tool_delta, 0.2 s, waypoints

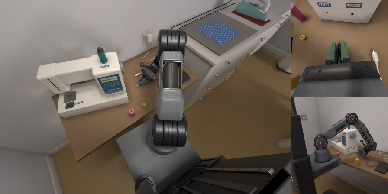R -28 661 511, -68 58 -46, -57 -1 82, 11. Base. Camera 705, 0 86 51, 100 0 0

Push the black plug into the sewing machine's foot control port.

R526483511490500508489 B500500500
